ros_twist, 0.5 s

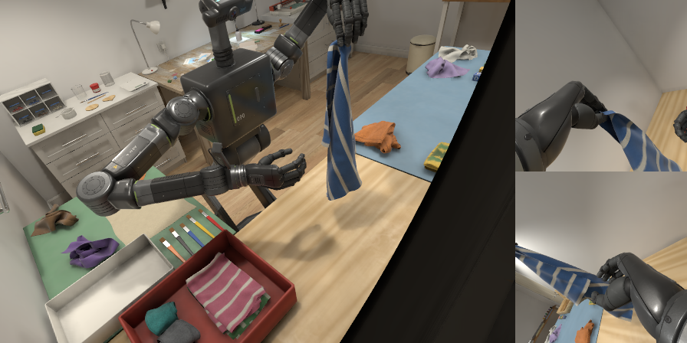R 395 -120 1130, 8 100 0, 100 -8 0, 31, tips 15 25 124, 21 71 125, 4 71 125, -13 71 121, -28 73 109. L 435 33 1378, 45 -46 -77, -53 55 -64, 0, tips 12 -41 125, 19 -51 126, 4 -50 126, -12 -47 122, -27 -49 109. Base. Camera 841 -563 1619, -63 44 -64, 68 72 -17

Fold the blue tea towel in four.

right_twist: {linear: {x: 0.009, y: 0.014, z: 0.000}, angular: {x: 0.00, y: 0.00, z: 0.11}}
right_gripper: {position: 0.032}
right_thumb: {thumb_x: -0.001, thumb_y: -0.004, thumb_z: 0.002}
right_index: {index_x: 0.000, index_y: 0.001, index_z: 0.002}
right_middle: {middle_x: 0.000, middle_y: 0.000, middle_z: 0.000}
right_ring: {ring_x: 0.000, ring_y: 0.000, ring_z: 0.000}
right_little: {little_x: 0.000, little_y: 0.000, little_z: 0.000}
left_twist: {linear: {x: 0.004, y: 0.006, z: 0.000}, angular: {x: -0.01, y: 0.00, z: -0.35}}
left_gripper: {position: 0.000}
left_thumb: {thumb_x: 0.000, thumb_y: 0.000, thumb_z: 0.000}
left_index: {index_x: 0.000, index_y: 0.000, index_z: 0.000}
left_middle: {middle_x: 0.000, middle_y: 0.000, middle_z: 0.000}
left_ring: {ring_x: 0.000, ring_y: 0.000, ring_z: 0.000}
left_little: {little_x: 0.000, little_y: 0.000, little_z: 0.000}
cmd_vel: {linear: {x: 0.000, y: 0.000}, angular: {z: 0.000}}
